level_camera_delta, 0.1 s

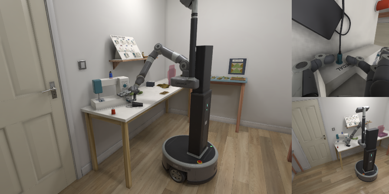R -212 494 1629, -52 79 -33, -66 -61 -44, 31, tips 0 -28 157, 30 119 162, 0 26 160, -30 118 162. Base. Camera 533, -1 27 96, 100 3 0

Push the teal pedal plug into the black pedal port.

R505493502500500500501t500500500i500505496m500501500r500506495 B500500500
